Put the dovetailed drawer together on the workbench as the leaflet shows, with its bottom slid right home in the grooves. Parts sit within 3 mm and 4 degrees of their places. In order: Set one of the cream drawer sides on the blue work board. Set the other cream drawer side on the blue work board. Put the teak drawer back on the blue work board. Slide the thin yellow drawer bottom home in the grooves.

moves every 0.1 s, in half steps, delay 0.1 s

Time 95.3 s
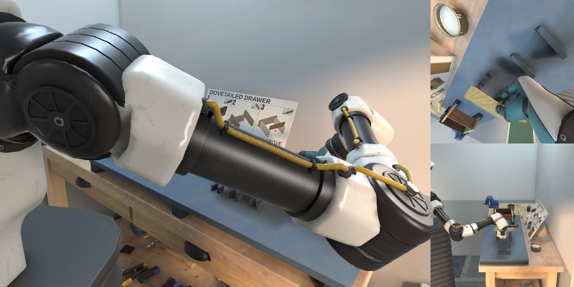C519 R544571429422514562512599492000t515538624i522552626m504553624r488553620l473557609e542548328

R408496574
R411498574i498486494r501500500
R415500569
R422502562502500501500
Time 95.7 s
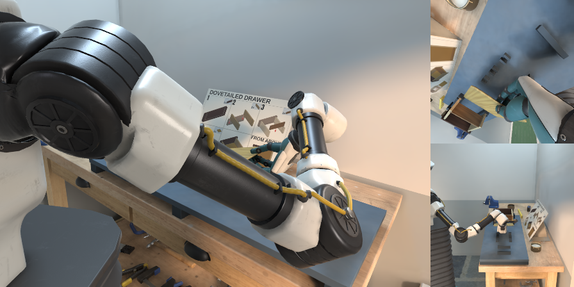C519 R528571442422514561511599492000t515538624i522552625m504553624r488553620l473557609e533558340

R428506554
R439510545503500503500
R447512539
R459512531503500503500
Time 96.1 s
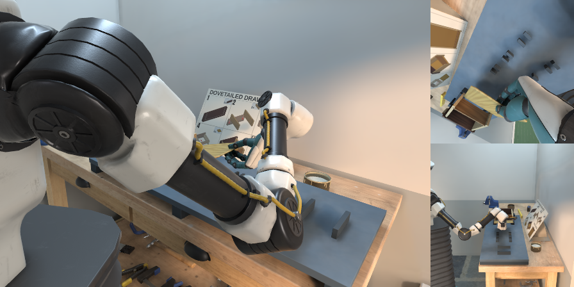C519 R514573454422512561510599493000t515538624i521552625m504553624r488554621l473557609e520565353

R468508525
R480504514
R488500505
R494498500
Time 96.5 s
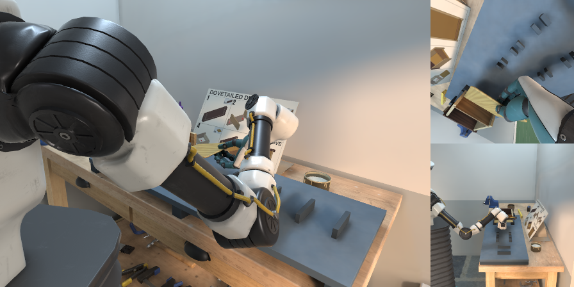C519 R508575459422511561509599494000t515538624i521552625m504553624r488554621l473557609e513567358

hold
R497496500502500501500
R496496499
hold
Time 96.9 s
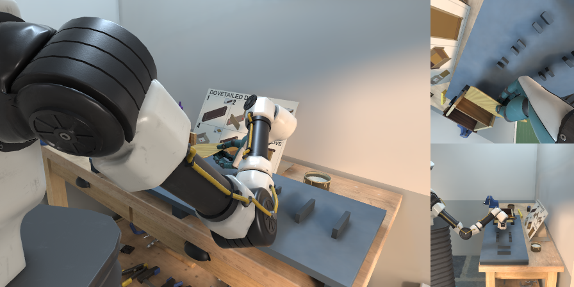C519 R508576460422511561509599494000t515538624i521552625m504553624r488554621l473557609e513568358

hold
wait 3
R500496497
hold
hold
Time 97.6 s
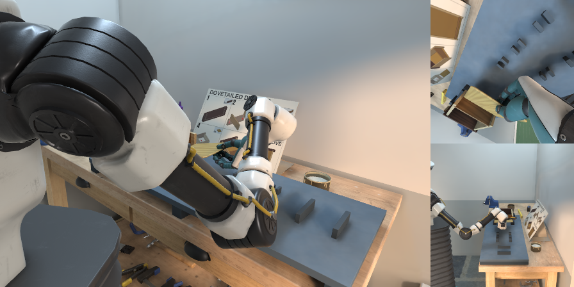C519 R508575460422510561509599494000t515538624i521552625m504553624r488554621l473557609e513568358

hold
R493502502498502499500m501496499r499500500
R490506505494504498500
R489508506494504498500
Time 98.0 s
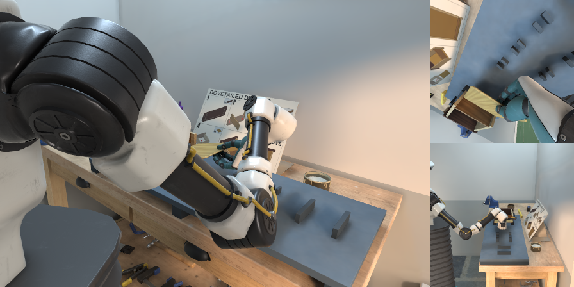C519 R507576460422511562509599493000t515538624i521552625m504553624r488554621l473557609e513568358

R490506505495504496500
R492502503
R496498502
hold
